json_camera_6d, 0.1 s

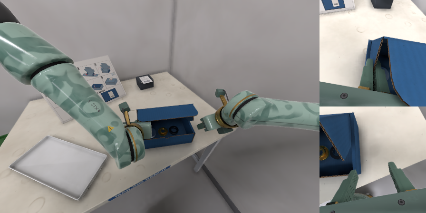R 202 76 453, -3 33 94, 96 -26 12, 60. L -91 69 451, -8 -11 99, 100 -4 7, 3. Base. Head 0 42. Camera 495, 0 -74 -67
{"right": {"position": [0.202, 0.076, 0.453], "rotation": [-0.281, -0.910, 0.305, 0.959, -0.255, 0.124], "gripper": 0.060}, "left": {"position": [-0.091, 0.069, 0.451], "rotation": [-0.029, -0.993, -0.110, 0.997, -0.038, 0.073], "gripper": 0.003}, "base": [0.000, 0.000, 0.000], "head": [-0.002, 0.732]}

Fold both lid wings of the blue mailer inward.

{"right": {"position": [0.201, 0.035, 0.431], "rotation": [-0.606, -0.713, 0.353, 0.792, -0.499, 0.353], "gripper": 0.060}, "left": {"position": [-0.093, 0.070, 0.453], "rotation": [-0.014, -0.996, -0.085, 0.996, -0.022, 0.091], "gripper": 0.000}, "base": [0.000, 0.000, 0.000], "head": [-0.002, 0.733]}
